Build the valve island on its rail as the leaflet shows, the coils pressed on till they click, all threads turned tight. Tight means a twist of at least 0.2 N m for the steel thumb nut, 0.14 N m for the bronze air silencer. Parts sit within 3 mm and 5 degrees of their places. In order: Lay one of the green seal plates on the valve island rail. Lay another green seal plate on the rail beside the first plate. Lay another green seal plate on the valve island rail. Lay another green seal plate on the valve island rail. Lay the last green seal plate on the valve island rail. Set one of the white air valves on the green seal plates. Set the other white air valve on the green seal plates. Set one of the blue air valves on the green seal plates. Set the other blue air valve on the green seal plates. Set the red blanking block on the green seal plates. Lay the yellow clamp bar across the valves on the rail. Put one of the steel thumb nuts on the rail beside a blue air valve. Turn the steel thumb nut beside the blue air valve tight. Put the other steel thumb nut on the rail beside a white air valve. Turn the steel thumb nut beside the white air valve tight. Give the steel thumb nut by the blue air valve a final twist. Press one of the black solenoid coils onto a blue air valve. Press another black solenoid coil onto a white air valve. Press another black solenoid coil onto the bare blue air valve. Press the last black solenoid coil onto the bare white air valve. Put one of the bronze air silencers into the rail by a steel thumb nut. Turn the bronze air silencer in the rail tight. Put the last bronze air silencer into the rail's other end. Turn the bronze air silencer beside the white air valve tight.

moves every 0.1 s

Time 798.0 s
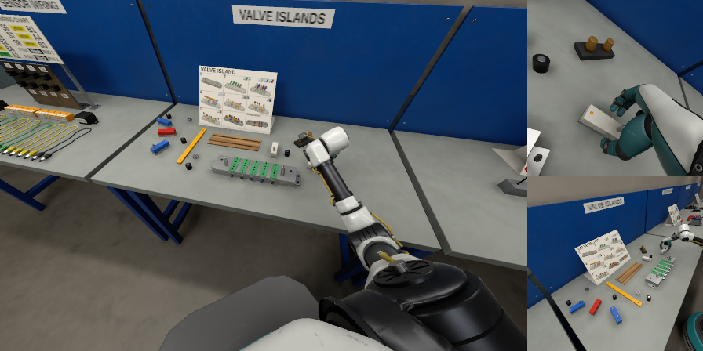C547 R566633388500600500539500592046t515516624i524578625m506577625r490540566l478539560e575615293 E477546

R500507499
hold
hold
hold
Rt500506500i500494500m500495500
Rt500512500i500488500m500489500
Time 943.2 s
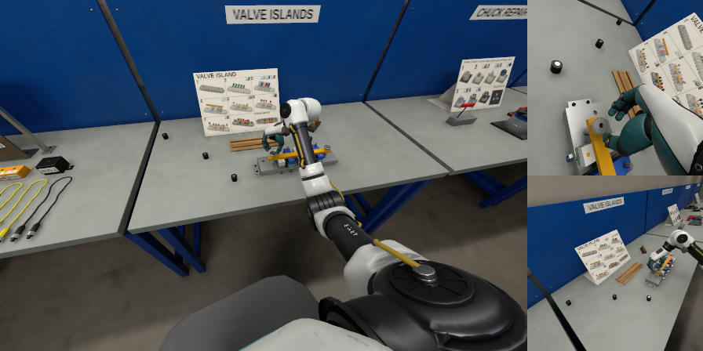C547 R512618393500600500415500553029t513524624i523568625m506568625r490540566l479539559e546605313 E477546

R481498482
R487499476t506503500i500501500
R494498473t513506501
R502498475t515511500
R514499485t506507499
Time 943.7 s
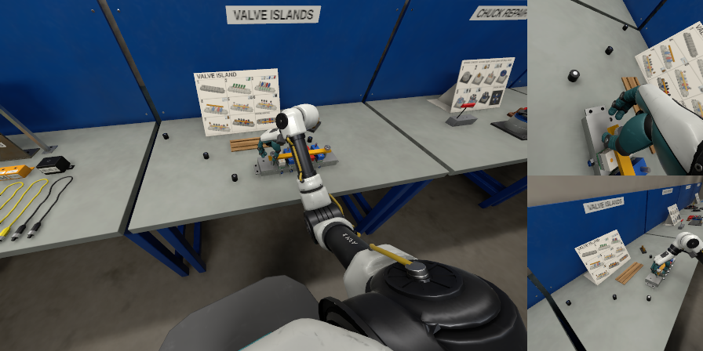C547 R509618383500600501415500553030t516524625i524569625m507569625r490540566l479539559e546612307 E477546

R522499495t500501500
R524499507t497498500
R520499516
R514500522m498491498
R507500524m498487497
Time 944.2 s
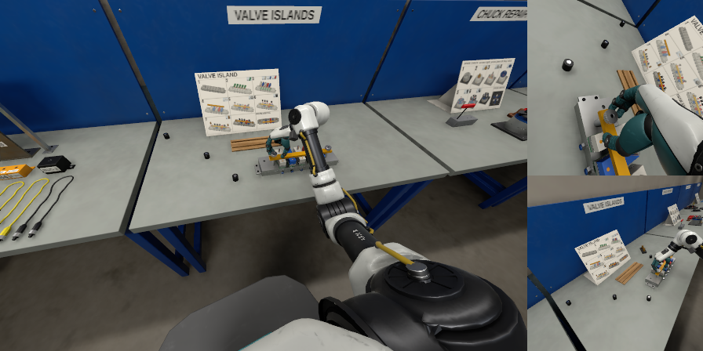C547 R519618389499600500415500553034t516524624i525576626m507571625r490540566l479539559e555608310 E477546

R496500520i498491499m499492498
R485498513i499492499m500499500
R477497501i500499500m500502501
R475497492
R481498482
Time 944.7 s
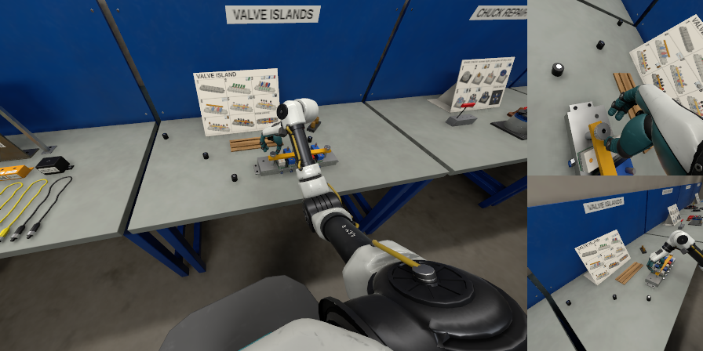C547 R511618392501600500415500553035t508519624i524569625m506569625r490540566l479539559e544606312 E477546

R487499476t505504500
R494499473t511508500
R502498475t513512500
R514498485t505506500
R522499495t500501500
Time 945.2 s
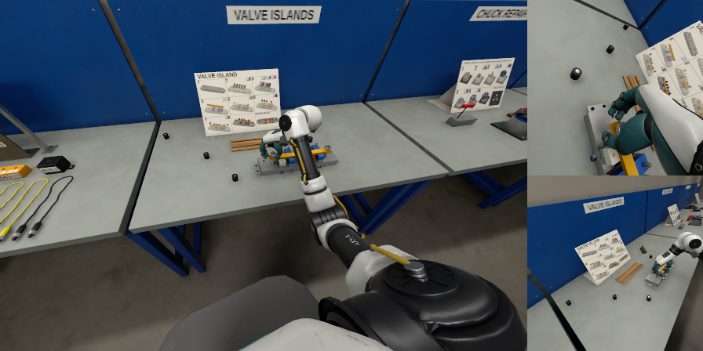C547 R513618382500600500415500553027t518526624i524569625m506569625r490540566l479539559e549613307 E477546

R523499507t497498500
R520499516
R515500523m498492498
R507500524m498487497
R496500520i497492499
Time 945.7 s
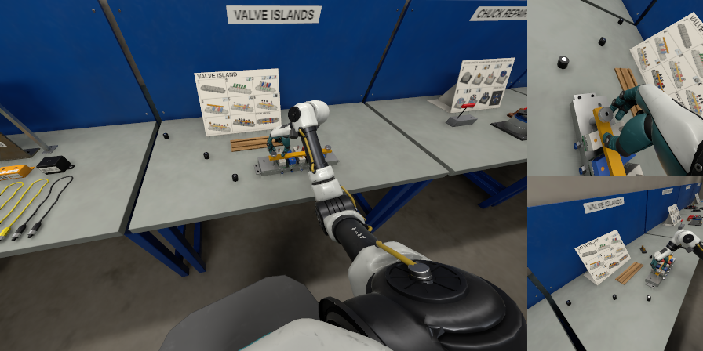C547 R519618391500600500415500553030t515524624i524571626m506568625r490540566l479539559e554607311 E477546

R485499513i498493499m500499500
R477497501i500498500m501502501
R475497491i500501500
R481498482
R487499476t505504500i500501500
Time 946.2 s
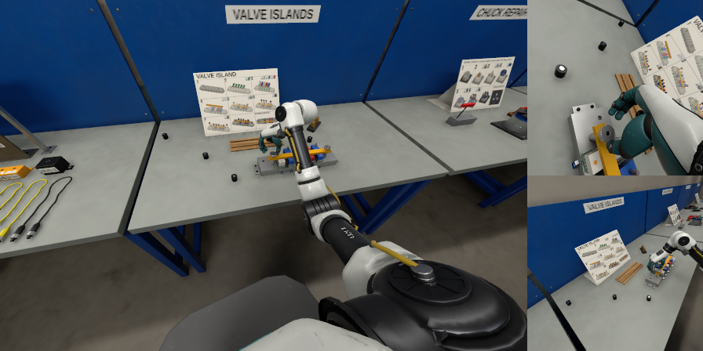C547 R510618389501600500415500553037t504517624i523569625m507569625r490540566l479539559e544608311 E477546

R494498473t512507500
R502498475t514512500
R514499485t505506500
R522499496t499501500
R523499507t497498500
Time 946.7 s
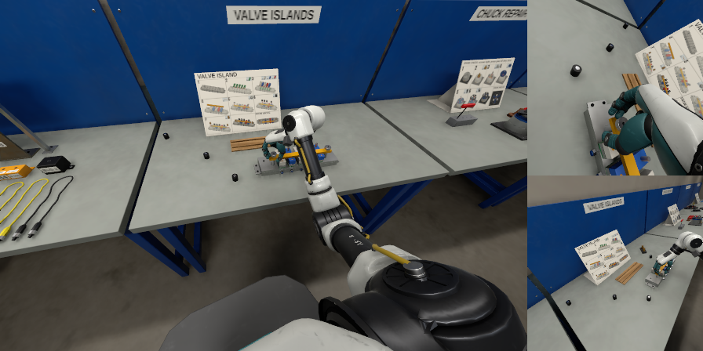C547 R515618382500600500415500553031t517526624i523569625m508574626r490540566l479539559e552612306 E477546

R520499516
R515500523m498492498
R507500524m497487497
R496500520i498491499
R485498512i499493499m500499500
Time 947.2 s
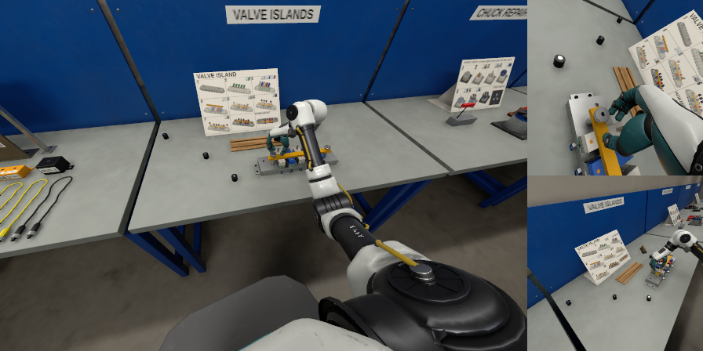C547 R517619393500600499415500553029t515524624i524569625m506567625r490540566l479539559e551606312 E477546

R477497501i500499500m501502501
R476497491
R481498482
R487499476t505504500
R494498473t512508500
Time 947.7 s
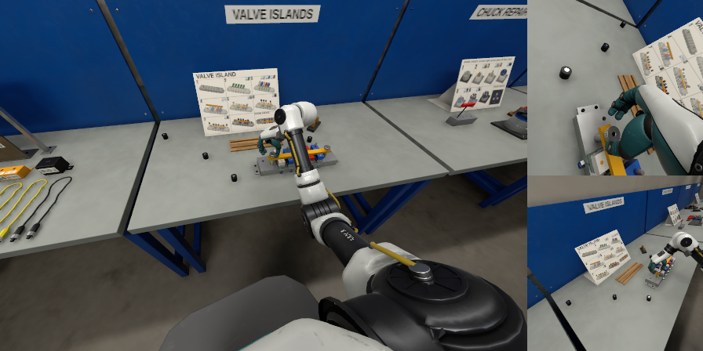C547 R509619388501600500415500553038t506515624i524569626m507569626r490540566l479539559e543609309 E477546

R501498476t513512500
R504499486t505506500
Rt499500500
R501498499t497498500
hold
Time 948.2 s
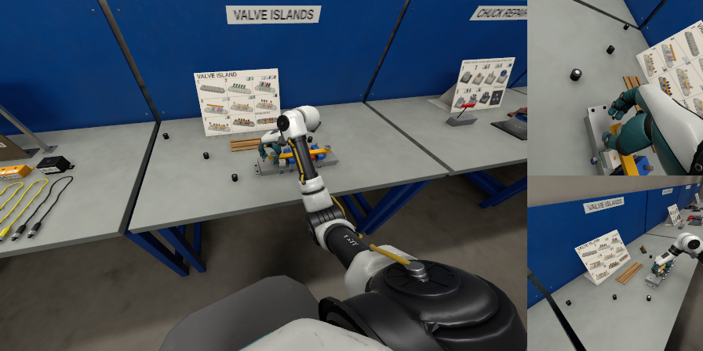C547 R510619382500600500415500553029t516525624i524569626m507569626r490540566l479539559e547613306 E477546

R501498498
R509498498
R518498499
R522499507
R520499515m499498499
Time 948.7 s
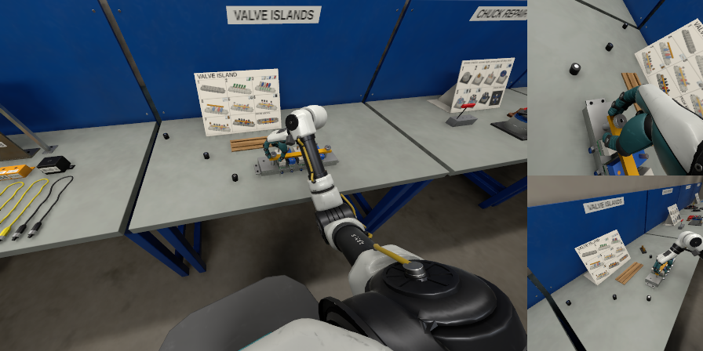C547 R517618384499600500415499552035t515524624i524569626m509580628r490540566l479539559e554611307 E477546

R515500523m498492498
R507500525m498487497
R497500520i497492499m499492498
R485499512i498493499m500499500
R477498501i500499499m500502500
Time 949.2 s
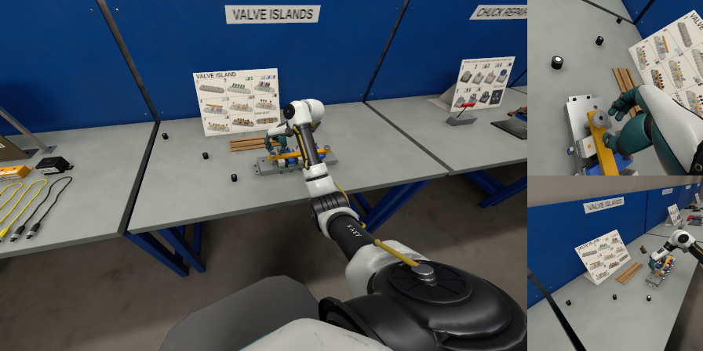C547 R515619393500600499415500553028t515524624i523568625m506567625r490540566l479539559e548606312 E477546

R475497492i500501500
R480498482m500501500
R486498475
R494498473t512507500
R503498476t513512500
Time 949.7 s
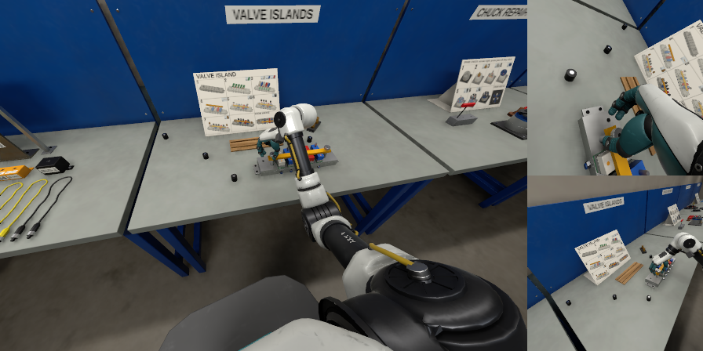C547 R509618384500600500415500553032t515523625i523570625m506569625r490540566l479539559e544611308 E477546

R515499485t505506499
R522499495t499501500
R523499507t497499500
R520499516t498498500m500498500
R514500523m498491499
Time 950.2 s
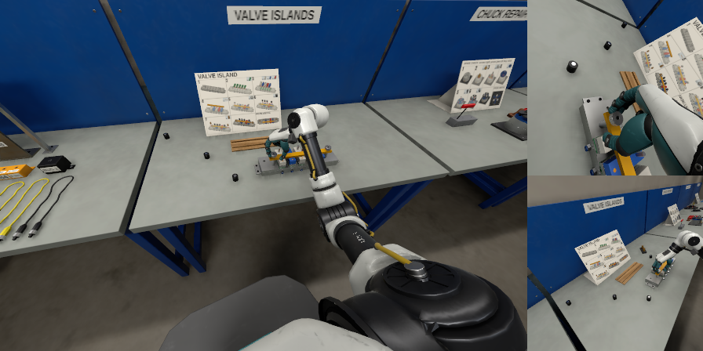C547 R518618386499600500415499552037t515525624i525575626m507578627r490540566l479539559e556610308 E477546

R507500524m498487497
R496500520i498491499
R485498513i499492499m500499500
R477497501i500498500m501502501
R475497491i500501500
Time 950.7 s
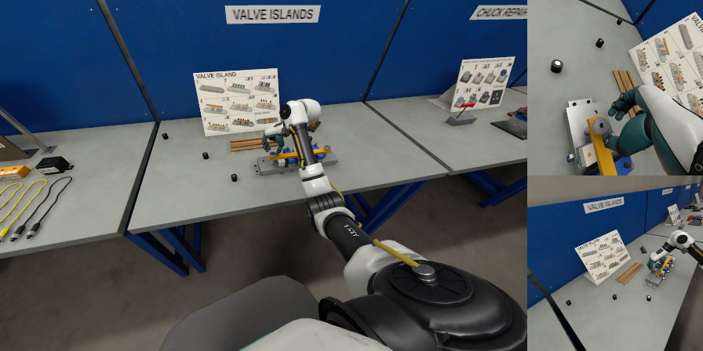C547 R512619393500600500415500553030t514523624i523568625m506568625r490540566l479539559e546606313 E477546

R481498482m500501500
R487499476
R494499473t511508501
R503498475t512512500
R515498485t504506500
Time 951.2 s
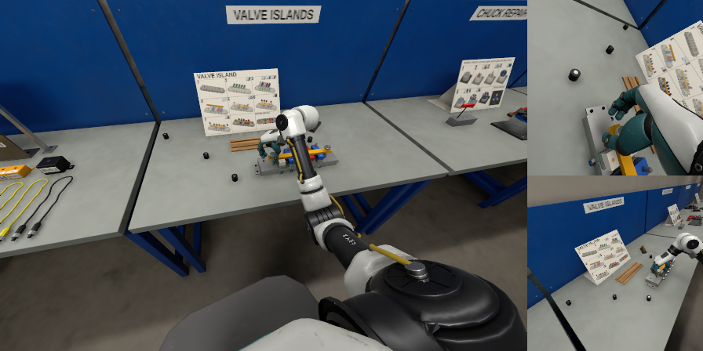C547 R511619382500600501415500553028t517526624i523569625m506569625r490540566l479539559e547612307 E477546

R522499496t500501500
R522499507t498498500
R520500515
R515500522m498492499
R507500524m498487498
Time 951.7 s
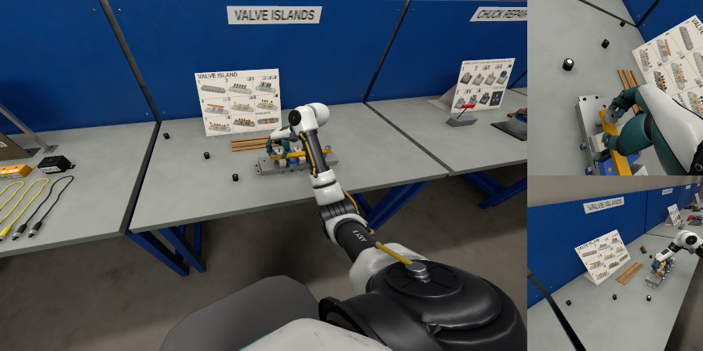C547 R519618388499600500415499552036t516524624i526577626m506574626r490540566l479539559e556609309 E477546

R497500521i498492499m500492498
R485499513i499492499m500499499
R477497501i500498500
R475497491i500501500m500502501
R481498482
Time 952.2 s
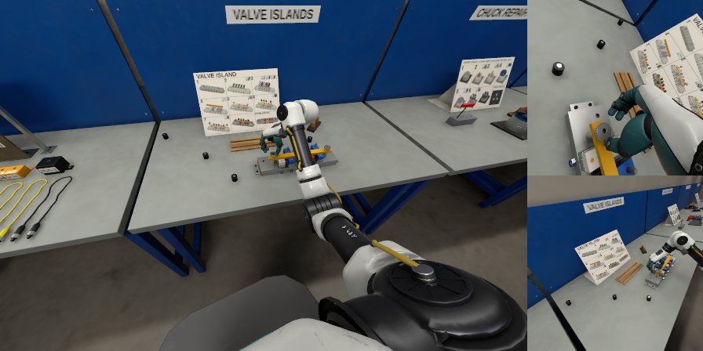C547 R511619391500600500415500553035t508519624i524569625m506569625r490540566l479539559e545607312 E477546

R487499476i500501500
R494499473t511508500
R502498475t512512500
R515498485t504506499
R522499496t500501500
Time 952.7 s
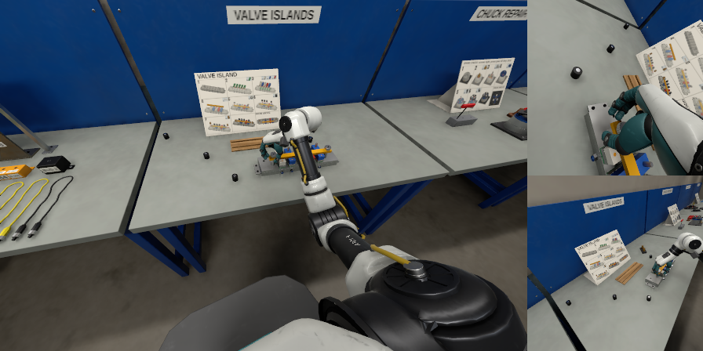C547 R512619382500600501415500553028t518526624i524569625m506569626r490540566l479539559e550613306 E477546

R523499507t498498500
R520499515t498498500m500498499
R515500523m498492498
R507500524m498487497
R497500520i498492499m499492498
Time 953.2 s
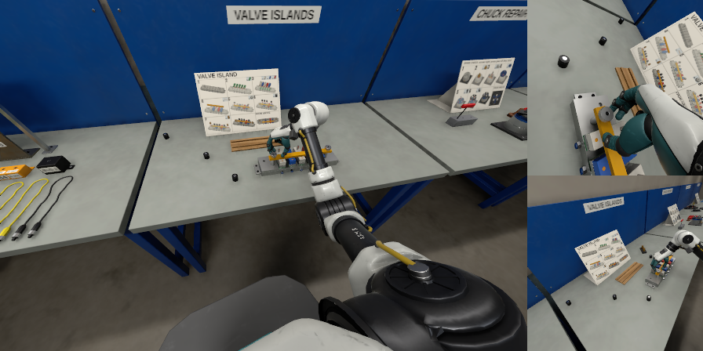C547 R519619391500600500415500553030t515524624i524572626m506568625r490540566l479539559e554607311 E477546

R485499513i498492499m500499500
R477497502i500498499m501502500
R475497491i500501500
R481498482m500501500
R487499475
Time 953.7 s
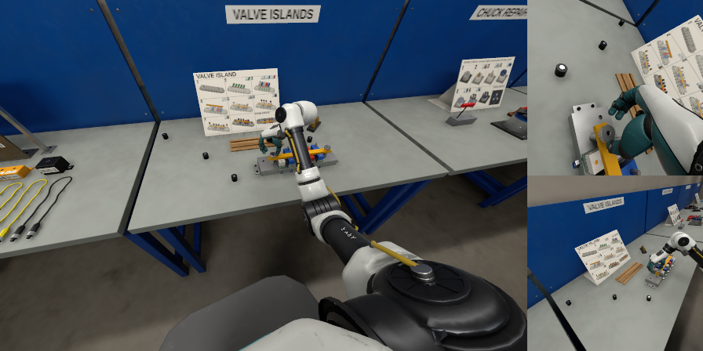C547 R510619389501600500415500553037t505517624i524569625m506569625r490540566l479539559e544608311 E477546

R494499473t511507500
R502498476t512511500
R514498485t504506500
R522499495t500501500
R523499507t498499500
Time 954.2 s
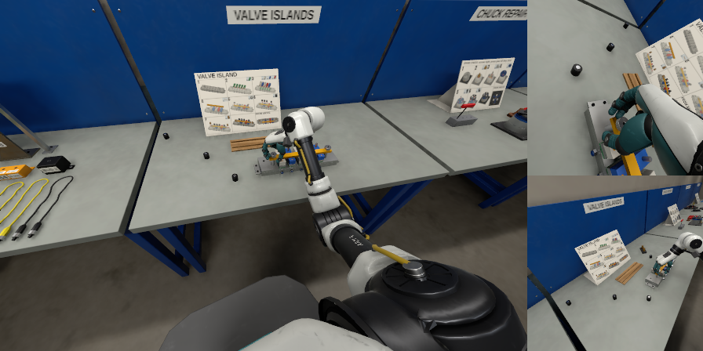C547 R515619382500600500415499553031t517526624i524569625m507574626r490540566l479539559e552613306 E477546

R520499515t498498500
R515500523
R508500524m499487498
R497500520i498492499
R485499513i499492499m500499500
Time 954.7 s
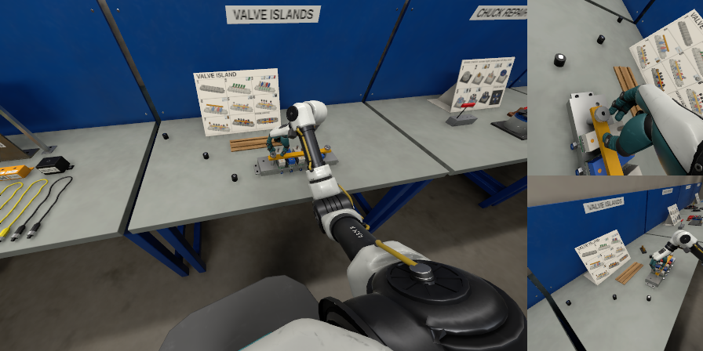C547 R517619393500600499415500553029t515524624i524570625m506567625r490540566l479539559e551606311 E477546

R476497502i500498500m500502500
R475497491
R481498482i500501500
R487499475t505504500i500501500
R494499473t512507500
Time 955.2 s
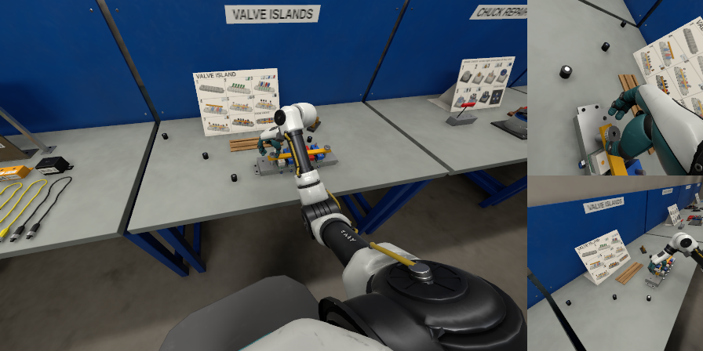C547 R509619386500600500415500553037t510517625i524569625m506569625r490540566l479539559e543610309 E477546

R501498475t513512500
R505498485t505506499
Rt499501500
Rt497498500
hold
